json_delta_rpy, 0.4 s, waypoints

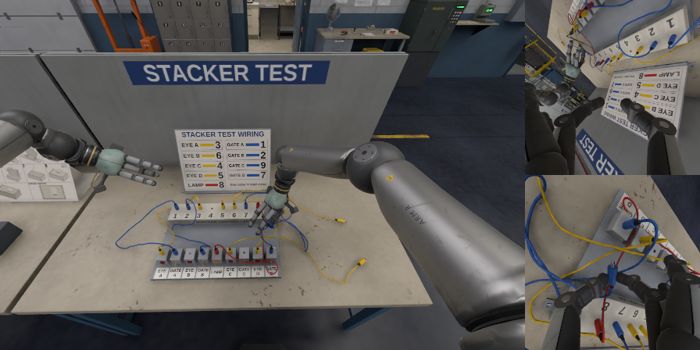R 564 -27 99, -35 25 -90, -55 72 42, 8, tips 0 -14 144, 23 80 144, 0 12 146, -23 78 145. L 615 366 314, 22 -73 -65, 61 62 -49, 23, tips 0 21 145, 23 -102 129, 0 -19 147, -23 -99 133. Base. Head 0 45. Camera 139 4 790, 70 0 -71, 0 -100 0

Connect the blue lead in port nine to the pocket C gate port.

{"right": {"position": {"x": 17.2, "y": -70.7, "z": 41.5}, "rotation": {"roll": -1.9, "pitch": -5.5, "yaw": 11.2}, "grip": 0.00, "thumb": {"thumb_x": 0.0, "thumb_y": 15.7, "thumb_z": -7.3}, "index": {"index_x": 0.0, "index_y": -1.3, "index_z": 0.6}, "middle": {"middle_x": 0.0, "middle_y": -24.4, "middle_z": -12.1}, "ring": {"ring_x": 0.0, "ring_y": 0.1, "ring_z": -0.1}}, "left": {"position": {"x": -0.9, "y": -0.4, "z": 0.6}, "rotation": {"roll": 0.2, "pitch": -0.1, "yaw": 0.0}, "thumb": {"thumb_x": 0.0, "thumb_y": -0.1, "thumb_z": -0.1}, "index": {"index_x": 0.0, "index_y": 0.2, "index_z": 0.4}, "middle": {"middle_x": 0.0, "middle_y": -0.1, "middle_z": 0.0}, "ring": {"ring_x": 0.0, "ring_y": -3.4, "ring_z": -3.4}}, "base": {"forward": 0.5, "left": -0.1, "turn_left": 0.0}}
